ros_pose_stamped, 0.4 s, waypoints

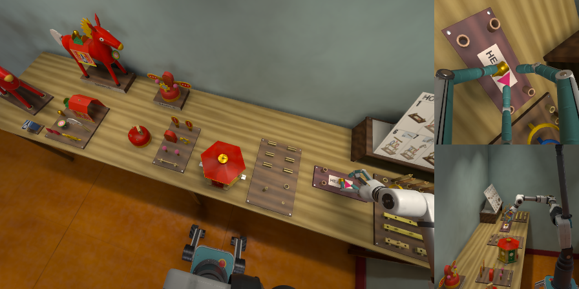R 576 -519 66, 44 -3 -90, 40 -89 22, 38, tips 0 -25 199, 22 13 199, -22 13 199. Base. Camera 245 3 935, 40 10 -91, 23 -97 -1
pose: {position: {x: 0.5765, y: -0.5190, z: 0.0657}, orientation: {x: 0.947, y: 0.226, z: 0.218, w: 0.066}}
gripper: {position: 0.0376}
thumb: {thumb_x: 0.0000, thumb_y: -0.0249, thumb_z: 0.1991}
index: {index_x: 0.0220, index_y: 0.0127, index_z: 0.1992}
middle: {middle_x: -0.0220, middle_y: 0.0126, middle_z: 0.1991}
base: {forward: 0.0000, left: 0.0000, turn_left: 0.000}

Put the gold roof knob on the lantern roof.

pose: {position: {x: 0.5771, y: -0.5188, z: 0.0755}, orientation: {x: 0.853, y: 0.205, z: 0.461, w: 0.136}}
thumb: {thumb_x: 0.0000, thumb_y: -0.0250, thumb_z: 0.1991}
index: {index_x: 0.0220, index_y: 0.0128, index_z: 0.1991}
middle: {middle_x: -0.0214, middle_y: 0.0120, middle_z: 0.1990}
base: {forward: -0.0001, left: 0.0000, turn_left: 0.000}
